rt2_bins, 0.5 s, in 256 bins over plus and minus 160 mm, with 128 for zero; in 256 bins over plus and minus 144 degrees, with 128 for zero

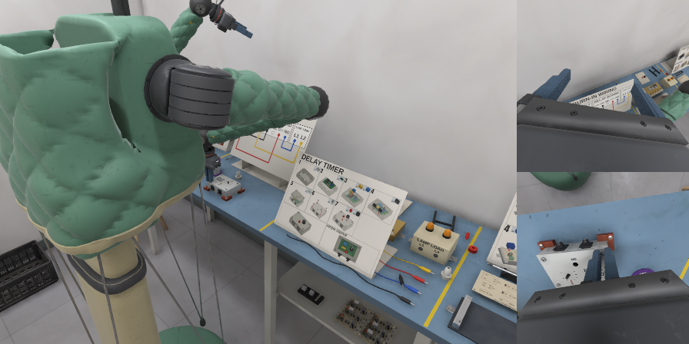R 471 253 54, 0 0 -100, -9 100 0, 8. L 728 245 656, 74 -45 -51, -56 -82 -9, 110. Base. Camera -374 -815 840, 65 59 -49, 67 -74 -1

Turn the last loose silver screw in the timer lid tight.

0 128 127 128 128 128 75 255 128 128 128 128 128 128 0 128 128 128
